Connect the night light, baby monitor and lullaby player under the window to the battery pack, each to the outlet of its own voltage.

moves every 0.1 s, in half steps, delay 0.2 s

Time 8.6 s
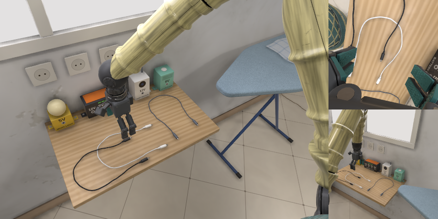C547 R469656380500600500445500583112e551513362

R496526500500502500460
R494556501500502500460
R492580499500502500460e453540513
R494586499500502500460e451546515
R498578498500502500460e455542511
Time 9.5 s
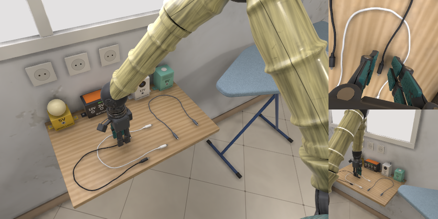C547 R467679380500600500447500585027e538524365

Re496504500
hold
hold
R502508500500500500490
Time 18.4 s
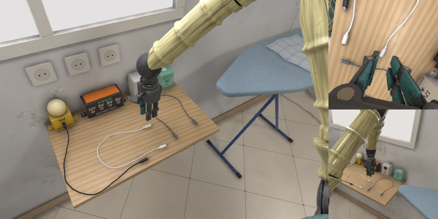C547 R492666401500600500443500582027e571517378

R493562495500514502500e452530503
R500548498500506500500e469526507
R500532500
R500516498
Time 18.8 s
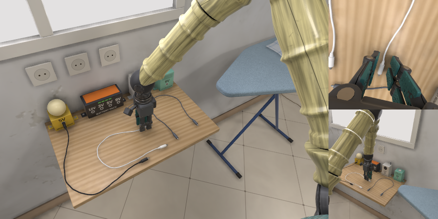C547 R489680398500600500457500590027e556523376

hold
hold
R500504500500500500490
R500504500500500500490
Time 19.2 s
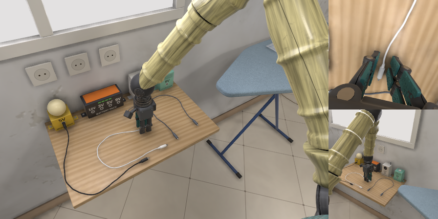C547 R488682398500600500458500591027e553525377

R500504500500500500490
R498502500500500500482
hold
R500502500
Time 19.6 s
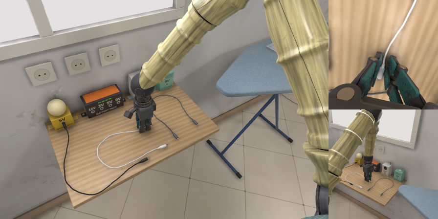C547 R488682398500600500458500591013e553525377

R500498500500498500500
R498478500500492500500
R494454499500484500500
R490440499502468500500e543480503
R482440498502454500500
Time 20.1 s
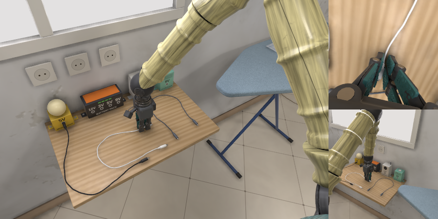C547 R488681398500600500455500590010e554524377

R470450497500448500500
R459460494498448498500
R449474490500448498500e505522524
R442484486500448500500e492528523
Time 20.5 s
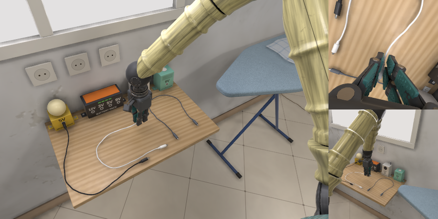C547 R484669398500600500430499572010e563521379

R440492486500448500500e482530518
R440494486500448500500e478532517
R440498484500448502500e476534517
R440502484498448502500e472536517
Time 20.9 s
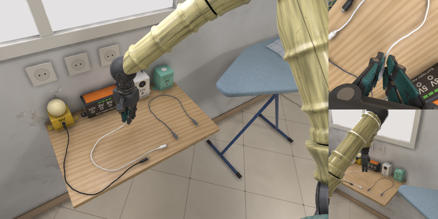C547 R472664396501600500408501539010e561527383

R438506489500448500500e470538515
R439508493500448500500
R441514498500448502500
R444520506500448502500
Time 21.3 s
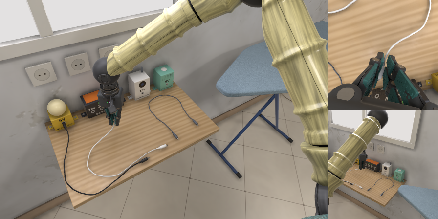C547 R461664393500600500400500506010e555535386

R451530515500448502500e472556521
R460536522500452500500e479558524
R472532523500468502500
R482526518500482502500
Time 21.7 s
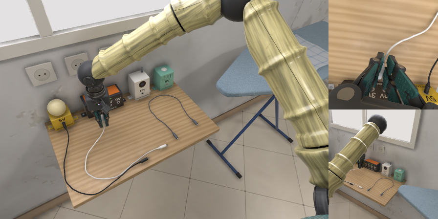C547 R447669394500600500407500462010e547546390

R491514509
R496504502
hold
hold
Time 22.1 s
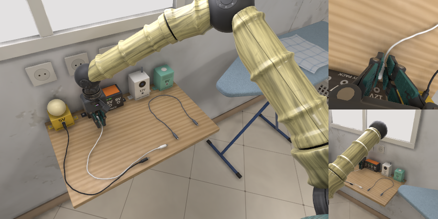C547 R443675398500600500415500447010e544553393

hold
hold
R493500507
R487500513
R484502516
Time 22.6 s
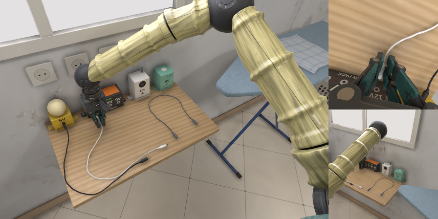C547 R443675398500600500415500447010e544553392

R485502514
R489500511
R493498511
R495498511
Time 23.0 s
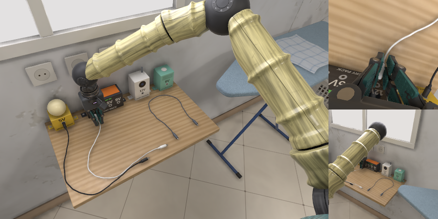C547 R440675401500600500415500447010e542555392

R493498511
R491500511
R491500513e498512504
R491500513
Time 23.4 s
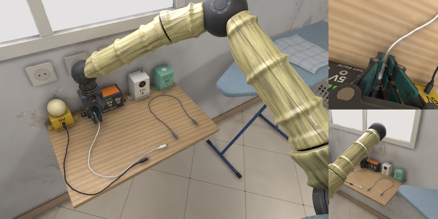C547 R438675404500600499415500447010e541556392

R492500515
R491500513
hold
hold
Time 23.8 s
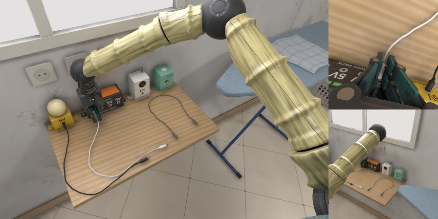C547 R437675405500600499415500447010e541559393

R498500502
R502500498
R504500496
hold
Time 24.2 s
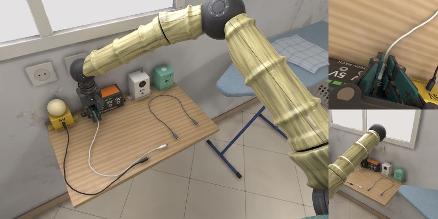C547 R437675406500600499415500447010e541558393

hold
R502498496500500498518
hold
hold
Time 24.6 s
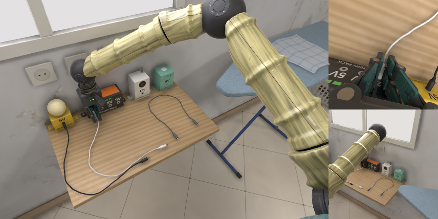C547 R437675405500600500415500447010e541558393

hold
R504486498
R510460495
R519442490500488500500
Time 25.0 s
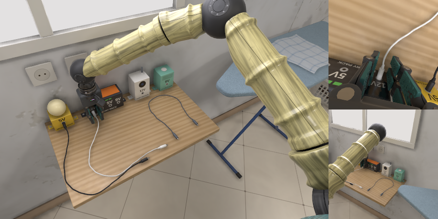C547 R438675405500600500415500447028e541558393

R529444487500466500500e546474513
R541460485500450500500e555482520
R549476487500446500500e557488522
R553482484500444498500e557492522
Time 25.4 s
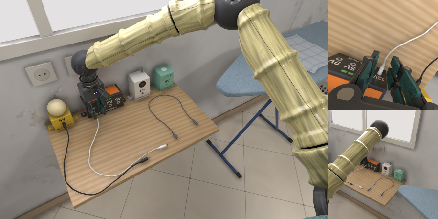C547 R442664403500600500425500434028e547551393

R557486484500444498500e559494524
R559494483500444498500e559498524
R559496485500446500500
R557496486498446500500
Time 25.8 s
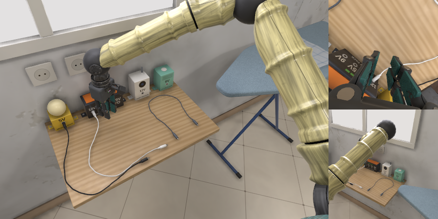C547 R454661400500600500459500409028e560549398

R557496484498446498500
R557496486500446498500e557508520
R559498485500444498500e561510519
R559498485500446498500e558510518
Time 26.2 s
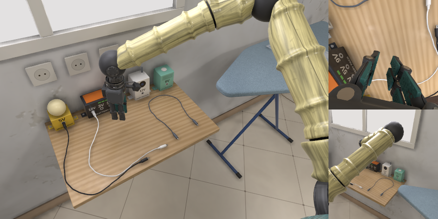C547 R467660396500600500499500400028e573549403

R557498484500446498500e558510516
R557498484500444500500e560512516
R559498485500446500500e560514514
R559500485500446498500e560514514
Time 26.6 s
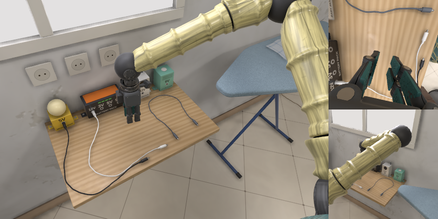C547 R479659393500600500540500408028e586551407

R559500485500444498500e558516512
R557500486500446498500e557516510
R559500483500446498500e557516508
R559500485500446498500e559518508
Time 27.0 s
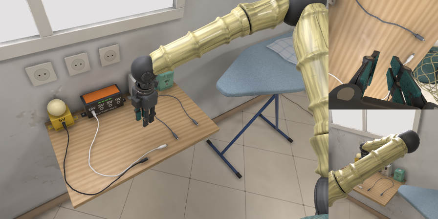C547 R492659390499600500574501432028e599554410

R559500485500444498500e561520507
R557500486500444500500e561520503
R557500486500446498500e561524503
R557500486500446498500
